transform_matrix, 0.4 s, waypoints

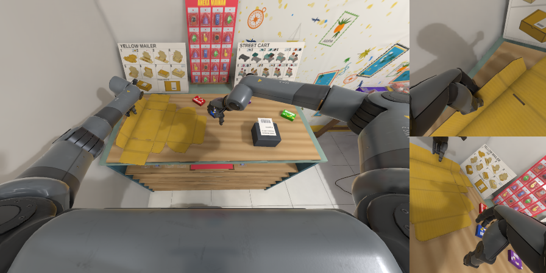R 577 -57 138, 0 -1 -100, 87 50 0, 78, tips 17 -1 123, 28 94 125, 6 94 125, -17 95 121. L 677 428 57, -3 -26 -97, -25 -93 26, 0, tips 16 -41 123, 24 -55 125, 6 -53 124, -13 -51 121. Base. Head 0 58. Camera 119 0 676, 53 0 -85, 0 -100 0
right matrix: -0.500 0.866 0.004 0.577 0.866 0.500 -0.006 -0.057 -0.007 0.000 -1.000 0.138; gripper: 0.078; thumb: 0.017 -0.001 0.123; index: 0.028 0.094 0.125; middle: 0.006 0.094 0.125; ring: -0.017 0.095 0.121
left matrix: 0.968 -0.249 -0.031 0.677 -0.248 -0.933 -0.259 0.428 0.035 0.259 -0.965 0.057; gripper: 0.000; thumb: 0.016 -0.041 0.123; index: 0.024 -0.055 0.125; middle: 0.006 -0.053 0.124; ring: -0.013 -0.051 0.121
base: 0.000 0.000 0.000
head: 0.001 1.013

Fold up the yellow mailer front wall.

right index: 0.027 0.094 0.125; middle: 0.006 0.095 0.125
left matrix: 0.999 -0.046 0.017 0.630 -0.043 -0.990 -0.131 0.428 0.023 0.130 -0.991 0.060; thumb: 0.022 -0.073 0.106; index: 0.022 -0.036 0.115; middle: 0.006 -0.043 0.119; ring: -0.013 -0.045 0.118
